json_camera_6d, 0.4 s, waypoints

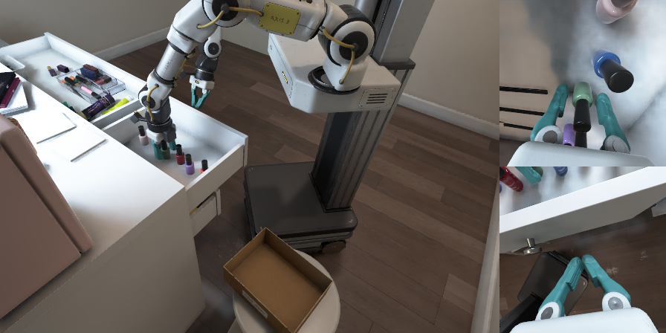R -184 -217 1013, -29 87 39, -80 -45 40, 0. L -260 -50 900, -5 71 70, 60 -55 59, 40. Camera 1252, 4 -71 -71
{"right": {"position": [-0.184, -0.217, 1.013], "rotation": [-0.526, 0.196, -0.828, -0.799, -0.447, 0.402], "gripper": 0.000}, "left": {"position": [-0.260, -0.050, 0.900], "rotation": [-0.801, -0.447, 0.399, 0.597, -0.545, 0.588], "gripper": 0.040}}

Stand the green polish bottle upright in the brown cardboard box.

{"right": {"position": [-0.184, -0.217, 1.013], "rotation": [-0.526, 0.196, -0.828, -0.799, -0.447, 0.402], "gripper": 0.000}, "left": {"position": [-0.259, -0.053, 0.896], "rotation": [-0.801, -0.446, 0.400, 0.597, -0.546, 0.588], "gripper": 0.000}}
